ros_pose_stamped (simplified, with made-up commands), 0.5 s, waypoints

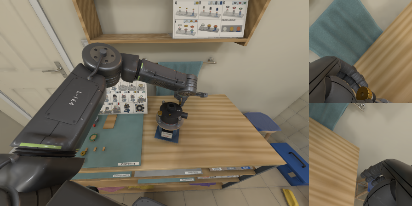R 418 -385 382, 0 0 -100, 100 0 0, 81, tips 13 -10 103, 18 89 104, 3 90 105, -11 90 102, -24 88 86. L 592 13 224, 0 0 -100, -98 -19 0, 16, tips 14 -25 104, 19 -53 104, 5 -53 105, -8 -34 52, -18 -33 48. Base. Head 18 42. Camera 132 23 615, 71 23 -67, 31 -95 0
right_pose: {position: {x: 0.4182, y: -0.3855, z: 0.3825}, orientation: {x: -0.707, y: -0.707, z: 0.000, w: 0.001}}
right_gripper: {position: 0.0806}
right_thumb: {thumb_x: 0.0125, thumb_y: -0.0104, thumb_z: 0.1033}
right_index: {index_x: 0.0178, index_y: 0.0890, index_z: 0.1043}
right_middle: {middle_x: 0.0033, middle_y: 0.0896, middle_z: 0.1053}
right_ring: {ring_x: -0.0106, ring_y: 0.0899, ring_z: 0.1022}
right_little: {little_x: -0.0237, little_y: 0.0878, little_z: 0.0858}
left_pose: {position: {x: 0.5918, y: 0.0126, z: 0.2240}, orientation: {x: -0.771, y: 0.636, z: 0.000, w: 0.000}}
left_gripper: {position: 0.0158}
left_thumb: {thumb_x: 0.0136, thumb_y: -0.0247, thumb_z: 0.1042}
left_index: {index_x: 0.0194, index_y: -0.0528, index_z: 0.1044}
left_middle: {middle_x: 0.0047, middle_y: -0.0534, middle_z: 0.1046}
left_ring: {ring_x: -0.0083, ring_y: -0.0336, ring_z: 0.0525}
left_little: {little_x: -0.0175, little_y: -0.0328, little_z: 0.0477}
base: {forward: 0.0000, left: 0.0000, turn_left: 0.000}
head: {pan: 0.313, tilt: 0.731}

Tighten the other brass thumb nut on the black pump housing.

right_pose: {position: {x: 0.4193, y: -0.3843, z: 0.3825}, orientation: {x: -0.707, y: -0.708, z: 0.001, w: 0.000}}
left_pose: {position: {x: 0.5936, y: 0.0132, z: 0.2238}, orientation: {x: -0.472, y: 0.881, z: 0.001, w: -0.002}}
left_gripper: {position: 0.0013}
left_thumb: {thumb_x: 0.0133, thumb_y: -0.0480, thumb_z: 0.0946}
left_index: {index_x: 0.0184, index_y: -0.0436, index_z: 0.1010}
left_middle: {middle_x: 0.0050, middle_y: -0.0439, middle_z: 0.1006}
left_ring: {ring_x: -0.0082, ring_y: -0.0335, ring_z: 0.0493}
left_little: {little_x: -0.0173, little_y: -0.0328, little_z: 0.0449}
base: {forward: -0.0005, left: -0.0003, turn_left: 0.000}
